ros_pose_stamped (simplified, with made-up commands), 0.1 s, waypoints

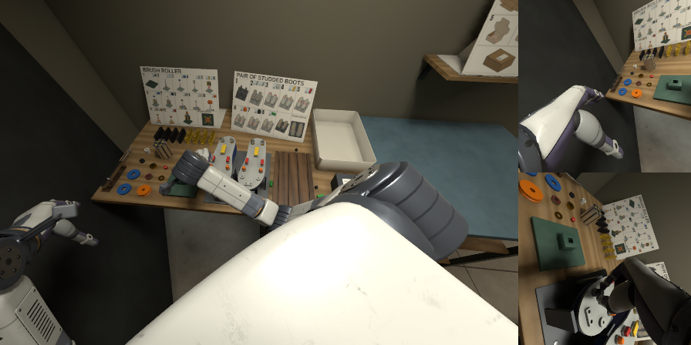R 530 -145 140, 2 -34 -94, 99 -9 5, 1, tips 15 35 124, 16 57 125, 7 45 63, -10 42 56, -22 41 51. L 496 198 253, 18 -9 -98, -98 -8 -18, 96, tips 15 12 123, 21 -106 124, 4 -106 125, -13 -107 122, -28 -104 102. Base. Head -40 54. Camera 105 -46 672, 45 -37 -81, -64 -77 0
right_pose: {position: {x: 0.5304, y: -0.1452, z: 0.1395}, orientation: {x: 0.732, y: 0.659, z: -0.110, w: 0.135}}
right_gripper: {position: 0.0010}
right_thumb: {thumb_x: 0.0145, thumb_y: 0.0349, thumb_z: 0.1237}
right_index: {index_x: 0.0160, index_y: 0.0567, index_z: 0.1250}
right_middle: {middle_x: 0.0066, middle_y: 0.0451, middle_z: 0.0627}
right_ring: {ring_x: -0.0103, ring_y: 0.0422, ring_z: 0.0560}
right_little: {little_x: -0.0219, little_y: 0.0412, little_z: 0.0511}
left_pose: {position: {x: 0.4959, y: 0.1978, z: 0.2532}, orientation: {x: -0.730, y: 0.676, z: -0.100, w: 0.029}}
left_gripper: {position: 0.0960}
left_thumb: {thumb_x: 0.0151, thumb_y: 0.0120, thumb_z: 0.1231}
left_index: {index_x: 0.0211, index_y: -0.1057, index_z: 0.1242}
left_middle: {middle_x: 0.0040, middle_y: -0.1062, middle_z: 0.1253}
left_ring: {ring_x: -0.0125, ring_y: -0.1069, ring_z: 0.1215}
left_little: {little_x: -0.0281, little_y: -0.1044, little_z: 0.1022}
base: {forward: 0.0000, left: 0.0000, turn_left: 0.000}
head: {pan: -0.689, tilt: 0.948}

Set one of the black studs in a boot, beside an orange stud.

right_pose: {position: {x: 0.5304, y: -0.1452, z: 0.1415}, orientation: {x: 0.731, y: 0.659, z: -0.116, w: 0.130}}
right_gripper: {position: 0.0000}
right_thumb: {thumb_x: 0.0161, thumb_y: 0.0429, thumb_z: 0.1216}
right_index: {index_x: 0.0170, index_y: 0.0477, index_z: 0.1220}
right_ring: {ring_x: -0.0096, ring_y: 0.0416, ring_z: 0.0562}
right_little: {little_x: -0.0212, little_y: 0.0404, little_z: 0.0519}
left_pose: {position: {x: 0.4967, y: 0.1975, z: 0.2529}, orientation: {x: -0.729, y: 0.677, z: -0.096, w: 0.026}}
head: {pan: -0.677, tilt: 0.948}
